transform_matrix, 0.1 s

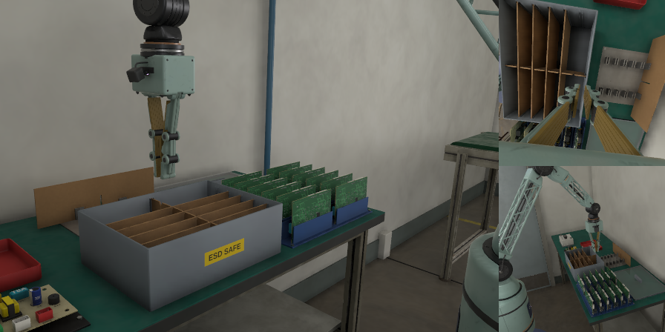R 727 213 919, 0 1 -100, 100 1 0, 12. Base. Camera -64 757 1160, 68 -70 -24, -71 -70 2
matrix: -0.011 1.000 0.003 0.727 1.000 0.011 0.005 0.213 0.005 0.004 -1.000 0.919; gripper: 0.012
base: 0.000 0.000 0.000

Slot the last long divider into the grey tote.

matrix: -0.011 1.000 0.011 0.785 1.000 0.011 0.005 0.213 0.005 0.012 -1.000 0.918
